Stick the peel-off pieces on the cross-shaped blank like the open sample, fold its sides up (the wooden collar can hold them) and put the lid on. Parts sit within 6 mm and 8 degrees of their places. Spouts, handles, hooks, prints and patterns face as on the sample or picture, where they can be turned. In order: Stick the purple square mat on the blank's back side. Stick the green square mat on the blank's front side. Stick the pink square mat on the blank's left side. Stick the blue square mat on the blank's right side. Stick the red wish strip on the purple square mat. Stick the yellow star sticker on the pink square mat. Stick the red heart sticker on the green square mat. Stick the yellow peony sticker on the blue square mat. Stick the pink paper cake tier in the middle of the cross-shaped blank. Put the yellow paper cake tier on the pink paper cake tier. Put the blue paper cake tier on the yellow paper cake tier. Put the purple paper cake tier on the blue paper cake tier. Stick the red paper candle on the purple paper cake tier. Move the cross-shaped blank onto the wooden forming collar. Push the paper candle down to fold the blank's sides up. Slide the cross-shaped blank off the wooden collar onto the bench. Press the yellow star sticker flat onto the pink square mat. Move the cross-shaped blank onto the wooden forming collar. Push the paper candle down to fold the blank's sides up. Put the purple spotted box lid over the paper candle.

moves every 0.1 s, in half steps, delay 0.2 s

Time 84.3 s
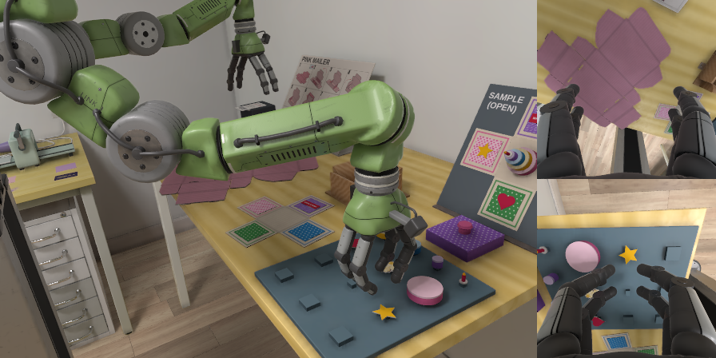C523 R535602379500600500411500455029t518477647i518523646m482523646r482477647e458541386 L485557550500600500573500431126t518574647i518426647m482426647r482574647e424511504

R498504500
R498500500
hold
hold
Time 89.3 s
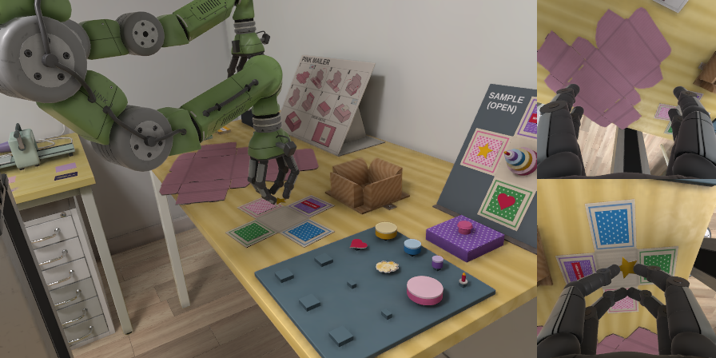C523 R495599461501600499417500445018t519484646i518518647m482508643r482494643e444543402 L485557550500600500573500431126t518574647i518426647m482426647r482574647e424511504

R458514590
R466528571502496502500
R478538547
R488536522
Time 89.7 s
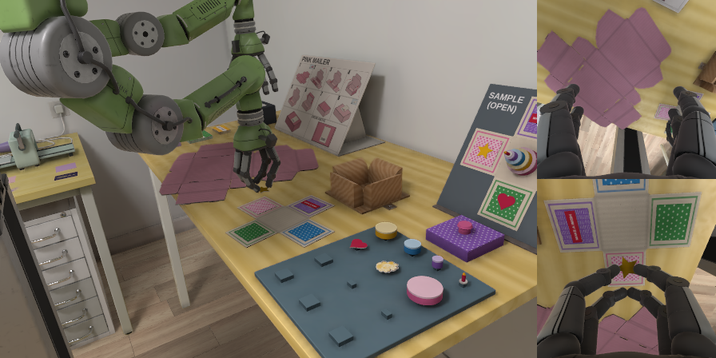C523 R485603483500600499419500441018t519484646i518518647m482508643r482494643e447541415 L484557550500600500573500431126t518574647i518426647m482426647r482574647e424511504

R497528506
R500516498
hold
hold
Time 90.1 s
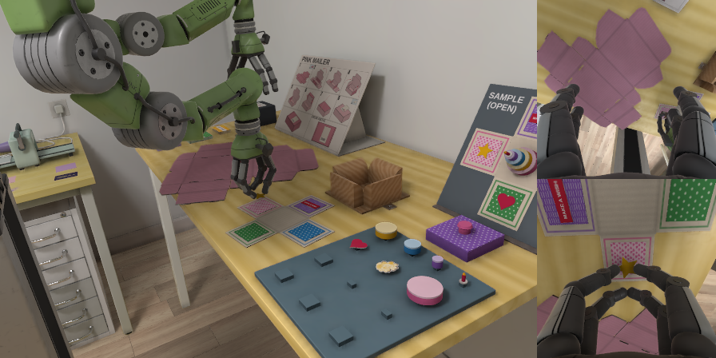C523 R483609486500600499419499441018t519484646i518518647m482508643r482494643e448542418 L485557550500600500573500431126t518574647i518426647m482426647r482574647e424511504

hold
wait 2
R501500496
hold
hold
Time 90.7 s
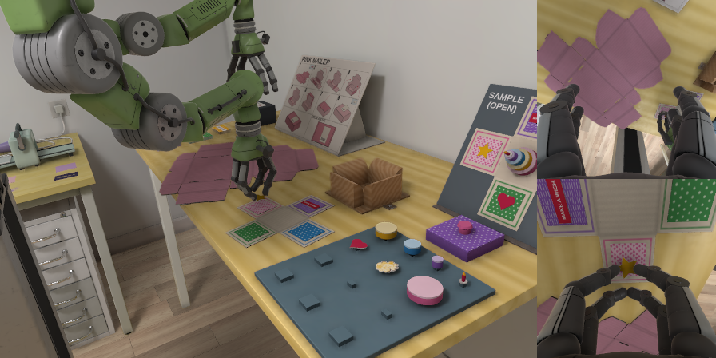C523 R483609486500600500419500441018t519484646i518518647m482508643r482494643e448542417 L485557550500600500573500431126t518574647i518426647m482426647r482574647e424511504

hold
R499508496
R497518493500502498500
R499522494
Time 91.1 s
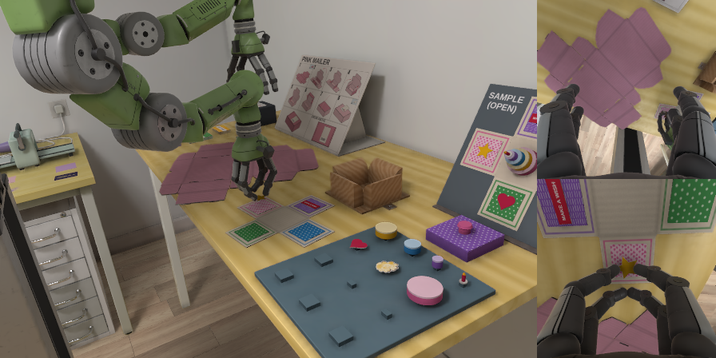C523 R483610486500600500419500441018t519484646i518518647m482508643r482494643e448542417 L484557550500600500573500431126t518574647i518426647m482426647r482574647e424511504

R499518496
R500512498
R500508498t500508497
Rt500506498i500491497m500502501r500498501
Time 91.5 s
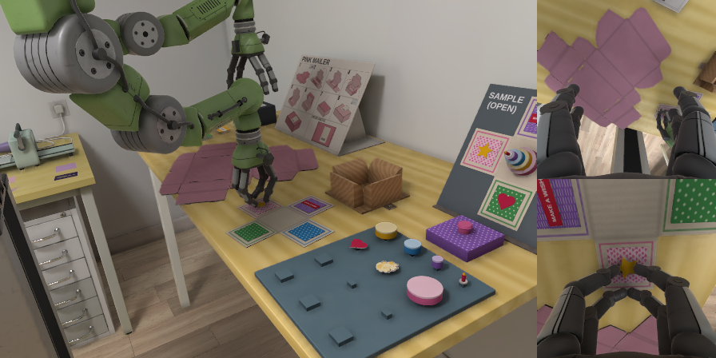C523 R483614485500600500419500442018t519484646i518518647m482508643r482494643e447543417 L485557550500600500573500431126t518574647i518426647m482426647r482574647e424511504

Rt500501500i500497499m500507503r500492503
R498498498t500495500i500503500m500513503r500486503
Rt500494500i500504500r500487503
Rt500494500i500505500m500508501
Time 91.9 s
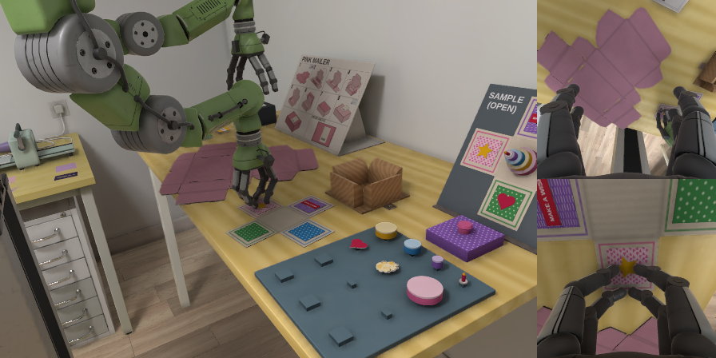C523 R483615485501600500419500442018t519483646i518517646m482513645r482488645e447543417 L484557550500600500573500431126t518574647i518426647m482426647r482574647e424511504

Rt500498500i500503500
Ri500501500r500498500
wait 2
R498484498t500499500i500501500m500502500r500498500
R501464494500502500500
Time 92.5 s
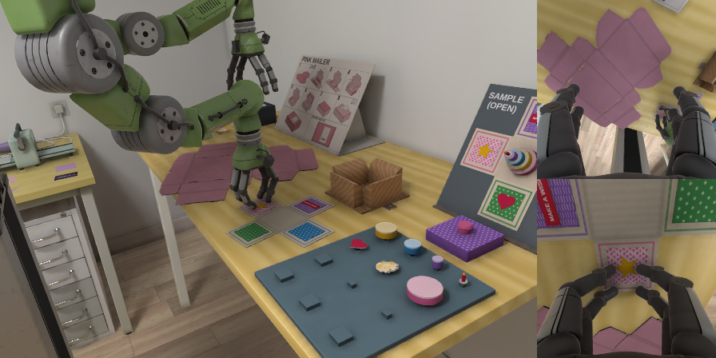C523 R483615485501600500419500442027t519478646i518522646m482521646r482479647e447543417 L485557550500600500573500431126t518574647i518426647m482426647r482574647e424511504

R511444484
R524434467500504500500
R543444448500506500500
R557464428500506502500
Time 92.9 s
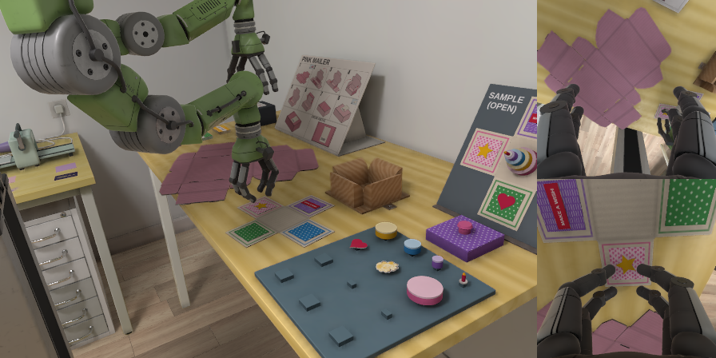C523 R484608484501600500418500443029t519477646i518523646m482523646r482477647e447542416 L485557550500600500573500431126t518574647i518426647m482426647r482574647e424511504

R565482418500506502500
R567492416498506500500
R566500418498506500500
R567500418
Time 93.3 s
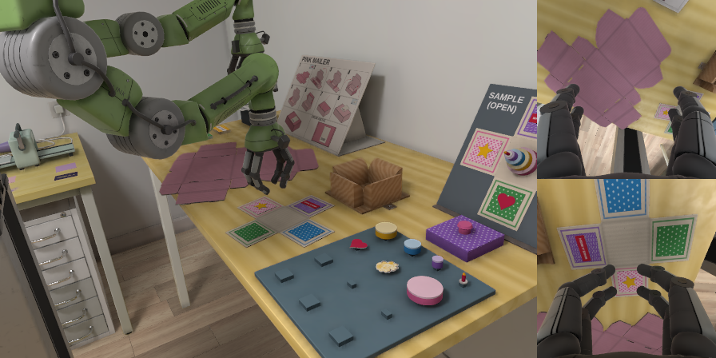C523 R497599468500600501415500447029t519477646i518523646m482523646r482477647e449542407 L485557550500600500573500431126t518574647i518426647m482426647r482574647e424511504

R567500418498504498500
R567498418498506498500
R567498418498506500500
R565500418498506500500
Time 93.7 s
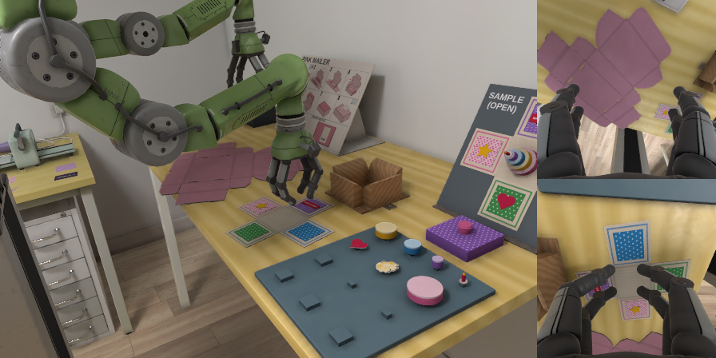C523 R510599453500600500414500449029t519477646i518523646m482523646r482477647e451542403 L485557550500600500573500431126t518574647i518426647m482426647r482574647e424511504

R564500420500506498500
R557504426500506498500
R547510439
R534516455498502500500
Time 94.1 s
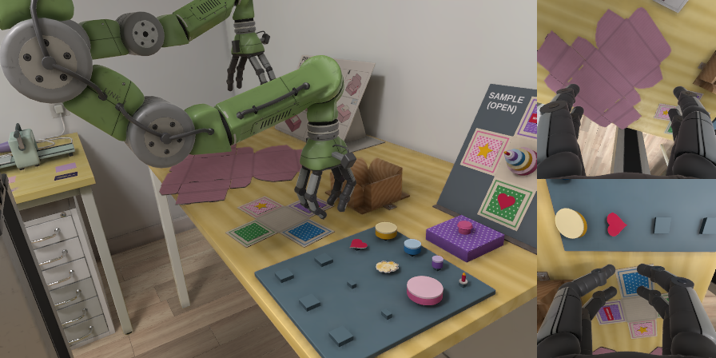C523 R526600434500600501411500454029t519477646i518523646m482523646r482477647e457541399 L485557550500600500573500431126t518574647i518426647m482426647r482574647e424511504

R518520477
R505520493
R498512500
R498504500
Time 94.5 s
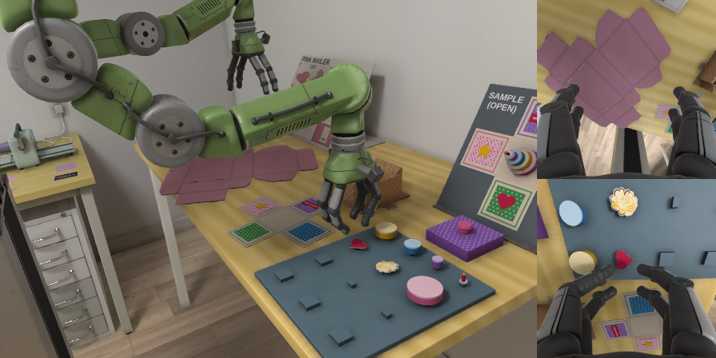C523 R532603426499600500411499455029t519477646i518523646m482523646r482477647e460541398 L485557550500600500573500431126t518574647i518426647m482426647r482574647e424511504

hold
hold
hold
R498510502500502498500
R500520502
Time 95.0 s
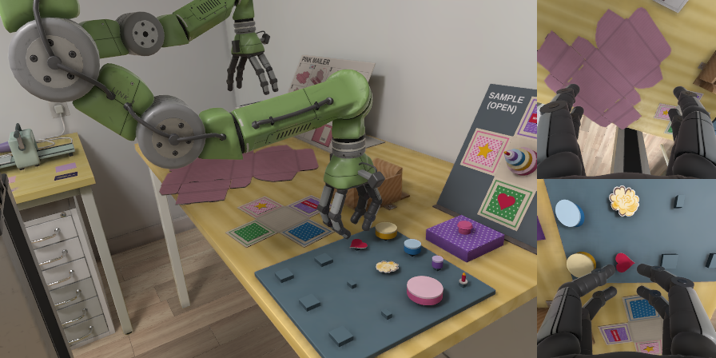C523 R532605426500600500411500455029t519477646i518523646m482523646r482477647e460541398 L485557550500600500573500431126t518574647i518426647m482426647r482574647e424511504

R500522502
R498520500
R498514500
R498510500
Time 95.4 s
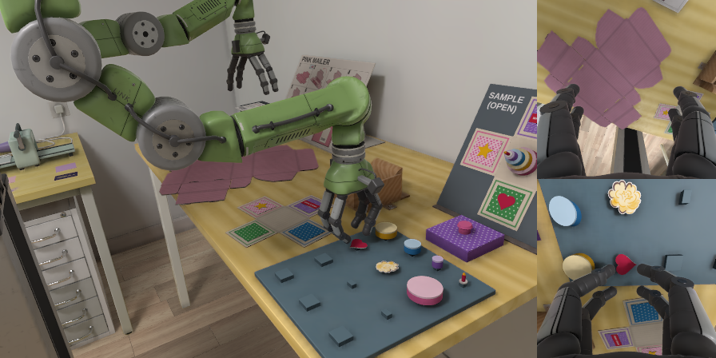C523 R532609427500600500410500456029t519477646i518523646m482523646r482477647e460542399 L485557550500600500573500431126t518574647i518426647m482426647r482574647e424511504

hold
R498502498
hold
Rt500505500i500495500m500496500r500505500
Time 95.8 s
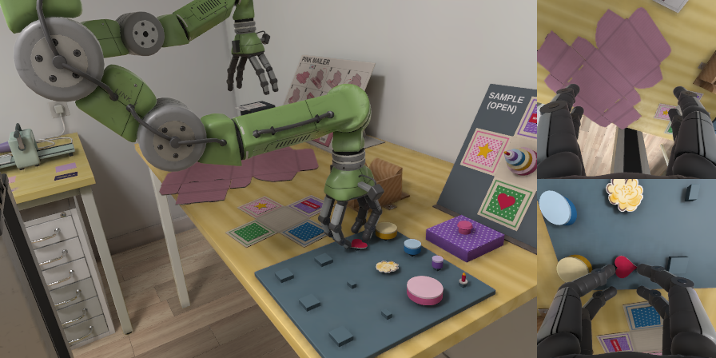C523 R532611427500600500410500455029t519477646i518523646m482523646r482477647e460543399 L485557550500600500573500431126t518574647i518426647m482426647r482574647e424511504

hold
Rt500505500m500496500r500505500
Rt500505500i500495500m500496500r500505500
Ri500495500m500496500r500505500
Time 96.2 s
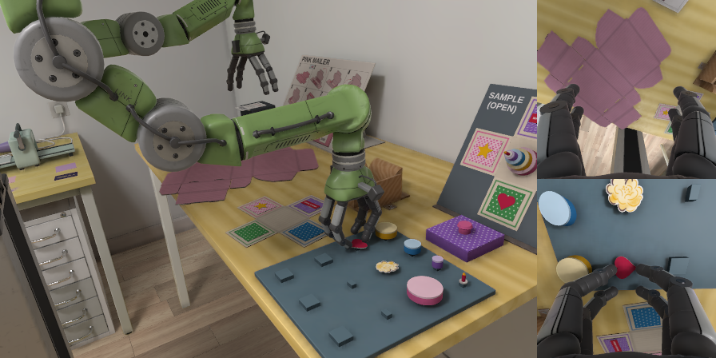C523 R532611427500600500410500456022t519481646i518520647m482520646r482481647e460543399 L485557550500600500573500431126t518574647i518426647m482426647r482574647e424511504

Ri500495500m500496500
Rt500502499i500496499m500497499r500503499
Rt500505498i500491497m500494498r500507497
Rt500506497i500490496m500493497r500507497
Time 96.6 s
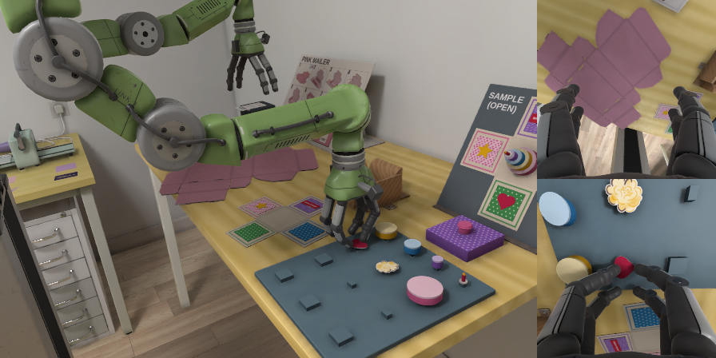C523 R532611427501600500410500456017t519485647i518518647m482516646r482485647e460542399 L485557550500600500573500431126t518574647i518426647m482426647r482574647e424511504

hold
Rm500497499
hold
hold
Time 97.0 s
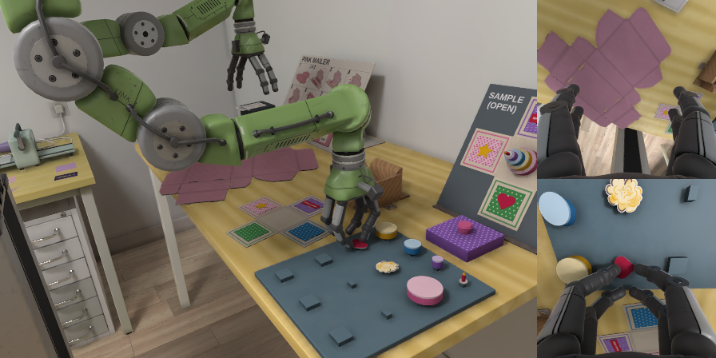C523 R532611427500600500410500456017t519485646i518518647m482510644r482492644e460542399 L485557550500600500573500431126t518574647i518426647m482426647r482574647e424511504

R498496500
R500490500
R500476500
R494462501
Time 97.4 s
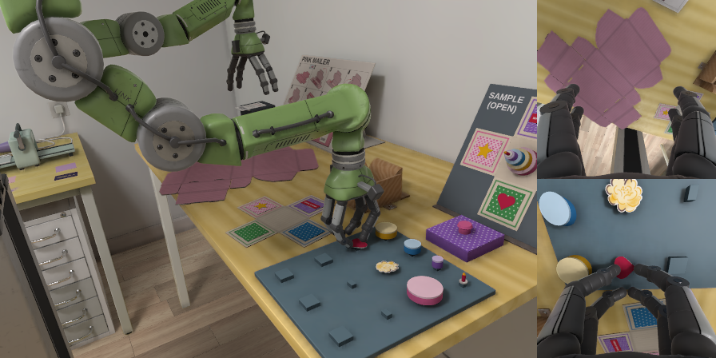C523 R532610427500600500410500456017t519485646i518518647m482509644r482492644e460542399 L485557550500600500573500431126t518574647i518426647m482426647r482574647e424511504

R469452513500496500500
R440452529500494500500
R416466541500492500500
R403484547500492502500
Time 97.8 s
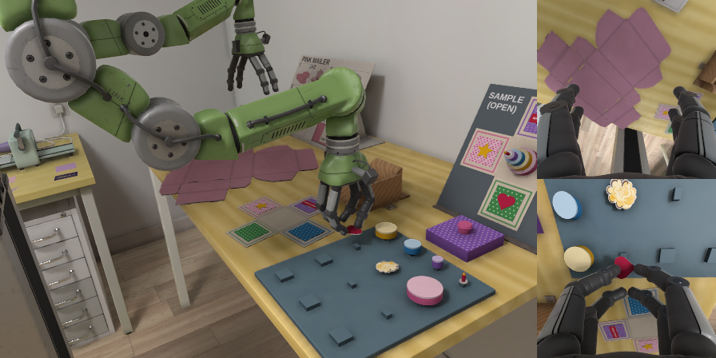C523 R529602429501600500411501454017t519485646i518518647m482509644r482492644e458542398 L485557550500600500573500431126t518574647i518426647m482426647r482574647e424511504

R398496550500492502500
R398500552500492502500
R398502550500490502500
R398502550502490502500
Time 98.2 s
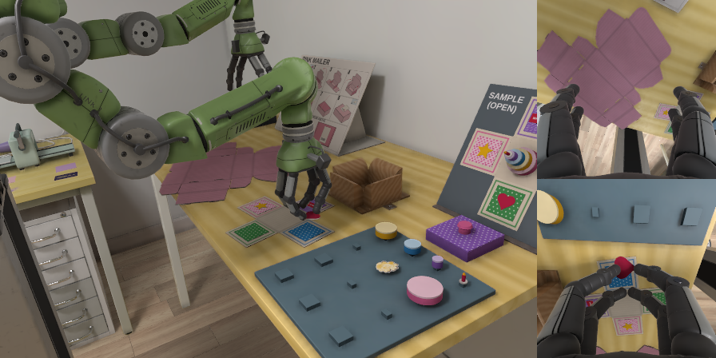C523 R506599441501600500414501448017t519485646i518518647m482509644r482492644e443544395 L484557550500600500573500431126t518574647i518426647m482426647r482574647e424511504

R399506548502492502500
R405514545502492502500
R427530536500492500500
R449542524
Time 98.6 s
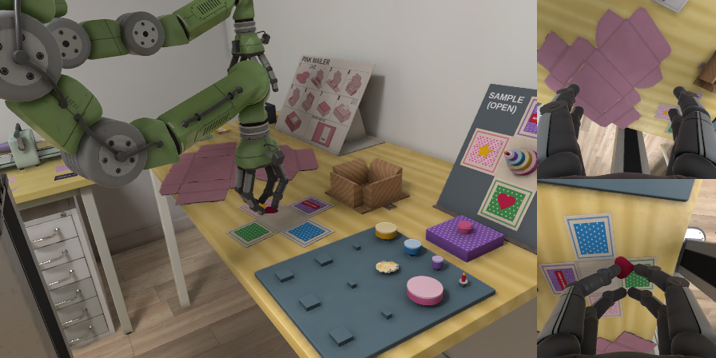C523 R487600450501600500418500443017t519485646i518518647m482509644r482492644e437545392 L485557550500600500573500431126t518574647i518426647m482426647r482574647e424511504

R474540512502498502500
R491528503
R498514500
R498506498
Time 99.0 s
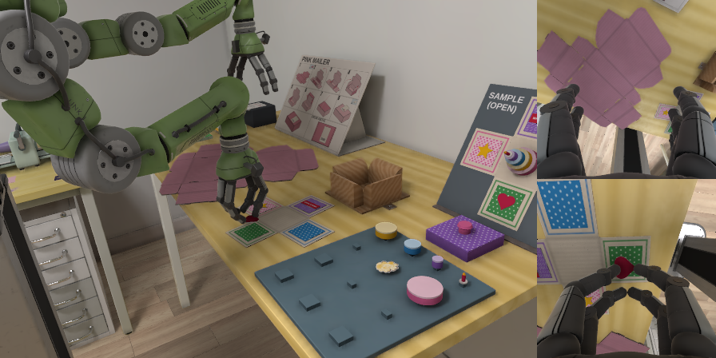C523 R478608454500600499419500441017t519485646i518518647m482509644r482492644e434547391 L485557550500600500573500431126t518574647i518426647m482426647r482574647e424511504

hold
hold
hold
hold
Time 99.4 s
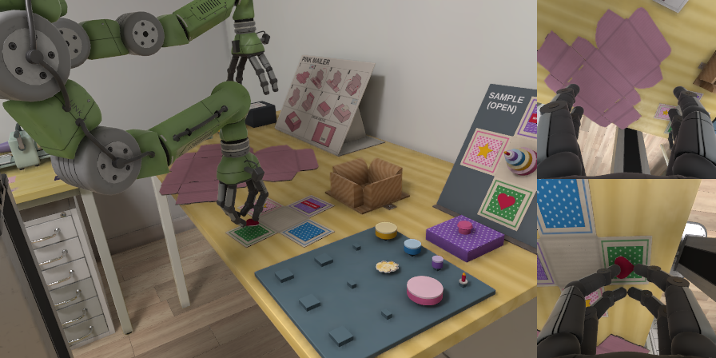C523 R478609454500600500419500441017t519485646i518518647m482509644r482492644e434547391 L484557550500600500573500431126t518574647i518426647m482426647r482574647e424511504

R498510500500496500500
R498520500
R498522498500496498500
R498518498
R498514498
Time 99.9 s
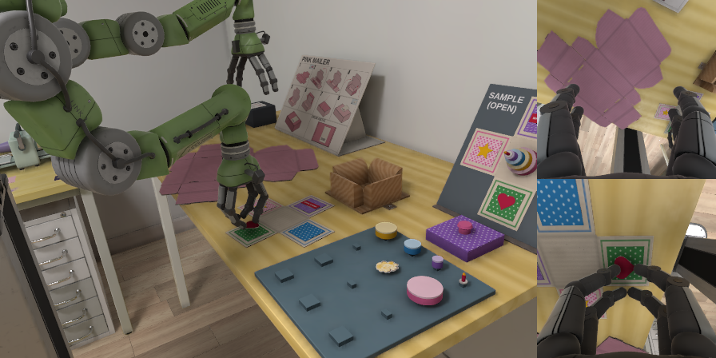C523 R478611454500600500420500439017t519485646i518518647m482509644r482492644e434547391 L485557550500600500573500431126t518574647i518426647m482426647r482574647e424511504

R500508498t500506498
Rt500503499i500493498m500503501r500497501
Rt500500499i500497499m500507502r500492502
Rt500495500i500503500m500512503r500487503
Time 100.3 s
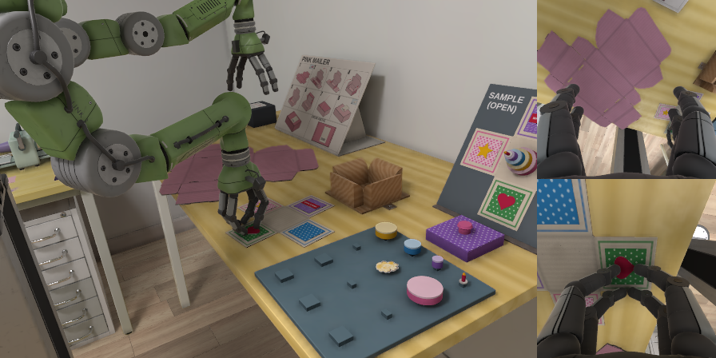C523 R478615454501600500421500439017t519484646i518518647m482509644r482492644e434548391 L485557550500600500573500431126t518574647i518426647m482426647r482574647e424511504

Rt500494500i500504500r500488502
R498498500i500505500
Ri500505500
Ri500503500
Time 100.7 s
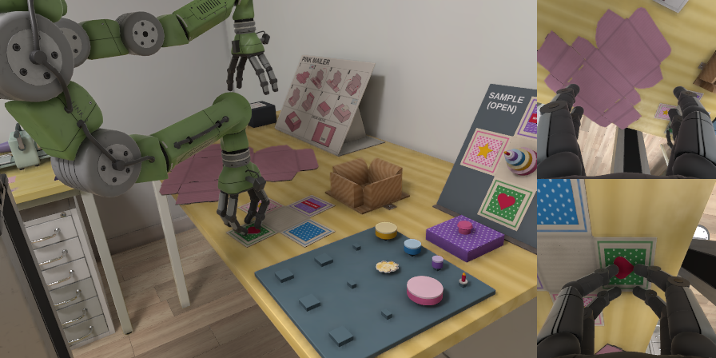C523 R478615454501600500421500439022t519480646i518518646m482518646r482482646e434548391 L485557550500600500573500431126t518574647i518426647m482426647r482574647e424511504

Ri500501500m500501500
Ri500499500
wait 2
R500484498500506500500t500499500i500501500m500502500r500499500
R503466496500512500500
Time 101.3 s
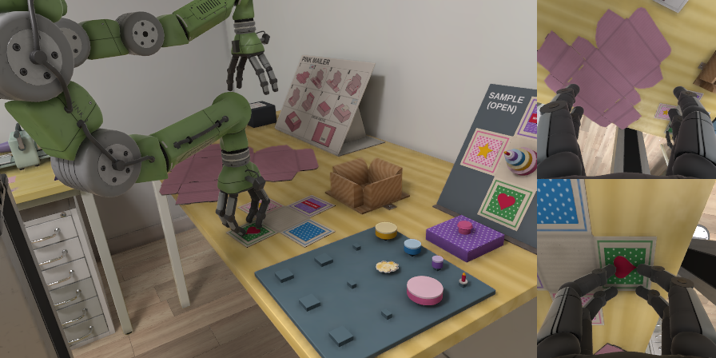C523 R478615454501600500421500439028t519478646i518522646m482521647r482478646e434548391 L485557550500600500573500431126t518574647i518426647m482426647r482574647e424511504

R514444488500526500500
R528436476500542500500
R551444462500554500500
R569462449500558502500
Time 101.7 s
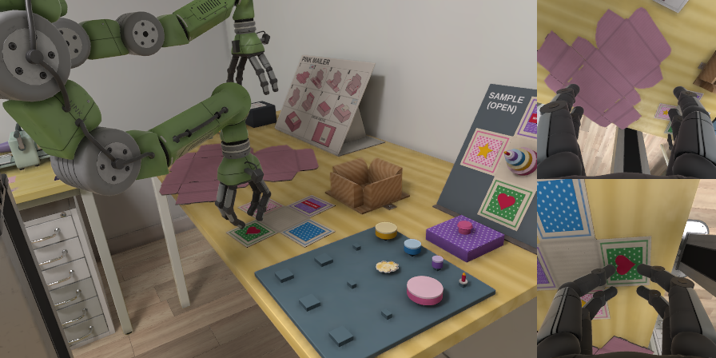C523 R479608453501600500415500447029t519477646i518523646m482523647r482478646e434547390 L485557550500600500573500431126t518574647i518426647m482426647r482574647e424511504

R581480441500560500500
R584494437498560500500
R584500437498560500500
R583500439498560500500
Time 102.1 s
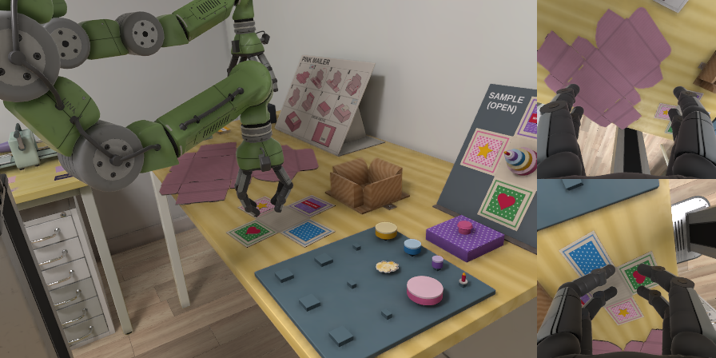C523 R493599444500600501401500485030t519477646i518523646m482523647r482477646e436546391 L484557550500600500573500431126t518574647i518426647m482426647r482574647e424511504

R583500439498560498500
R585498439498558498500
R584498437498558498500
R584498437500560500500
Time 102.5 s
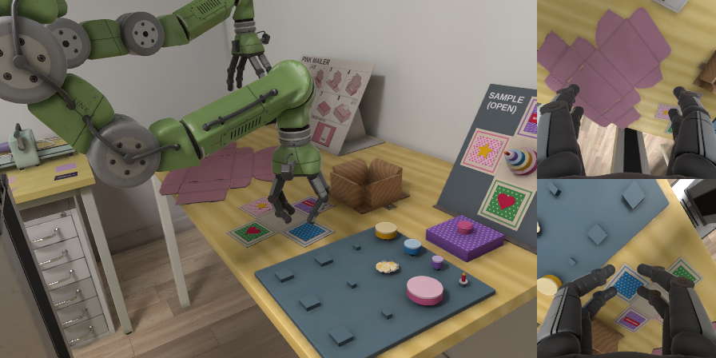C523 R511599431500600500404500529030t519477646i518523646m482523647r482477646e444546394 L485557550500600500573500431126t518574647i518426647m482426647r482574647e424511504

R583500439500560500500
R583500439498558498500
R579500442498556498500
R574502446498554498500
